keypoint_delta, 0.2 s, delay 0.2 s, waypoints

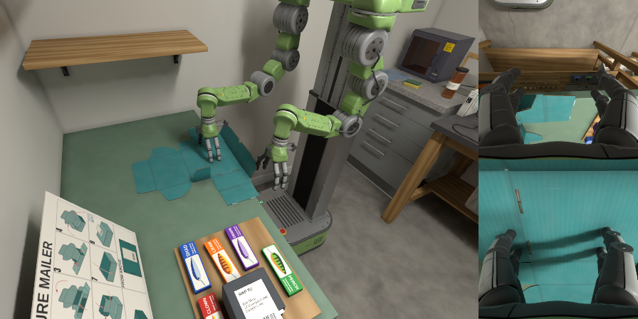R -107 716 932, -1 100 0, 43 0 -90, 126, tips 18 -74 146, 18 75 147, -18 74 147, -18 -74 147. L 150 693 744, -13 98 -13, 44 -7 -90, 119, tips 18 68 147, 18 -67 147, -18 -66 147, -18 67 147. Base. Camera 1550, 3 64 77, 100 -4 0

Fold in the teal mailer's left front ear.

R501510501504500495500500509t500503502i500495502m500498501r500504501 L490500495502500496498500504t500500500i500499499m500499500r500501499 B500500500
